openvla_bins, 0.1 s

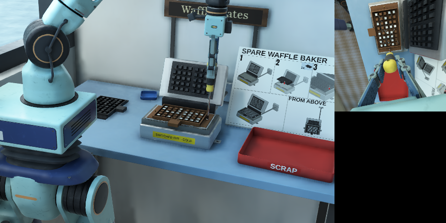R 146 -135 1527, -4 92 38, 20 -37 91, 31. Base. Camera 713, 4 -92 -39

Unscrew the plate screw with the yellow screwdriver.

129 125 127 128 133 130 39 128 128 128
